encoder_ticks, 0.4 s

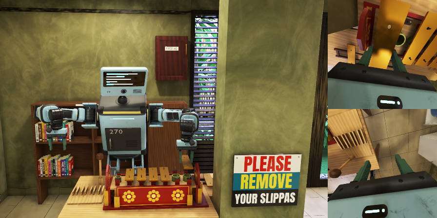R joints 139 64 -102 104 -79 95 -140, 481 -368 1013, 0 0 -100, 0 -100 0, 70. L joints 128 44 -102 62 100 -90 17, 622 397 969, -1 0 -100, -1 -100 0, 52. Torso joints 402. Base. Camera 2189 156 1538, -98 7 -17, 7 100 1
3624,2780,887,3236,1145,3128,453,70,3504,2547,883,2754,3180,1026,2239,52,402,0,0,2048

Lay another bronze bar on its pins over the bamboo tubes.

3624,2782,887,3237,1145,3127,452,70,3455,2495,893,2646,3168,1053,2190,40,402,0,0,2048
